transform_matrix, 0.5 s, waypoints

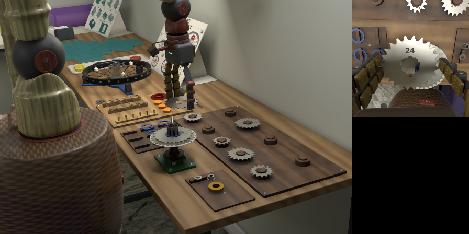R 426 88 987, 1 1 -100, 14 -99 -1, 100. Camera -1 -1190 1487, 28 88 -38, 94 -32 -6
matrix: 0.990 0.139 0.008 0.426 0.139 -0.990 0.009 0.088 0.009 -0.008 -1.000 0.987; gripper: 0.100

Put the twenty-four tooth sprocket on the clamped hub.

matrix: 0.995 0.100 -0.004 0.381 0.100 -0.995 -0.005 0.051 -0.004 0.005 -1.000 0.950; gripper: 0.094
